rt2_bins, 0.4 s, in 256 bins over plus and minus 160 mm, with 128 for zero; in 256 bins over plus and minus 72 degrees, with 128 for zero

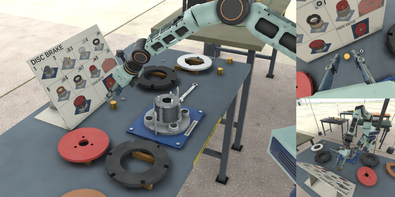R 628 517 71, 45 34 -82, 59 -80 -1, 45. Base. Camera -495 655 758, 82 -20 -53, -26 -97 -3

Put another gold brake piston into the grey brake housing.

0 130 129 125 128 128 128 171 128 128 128
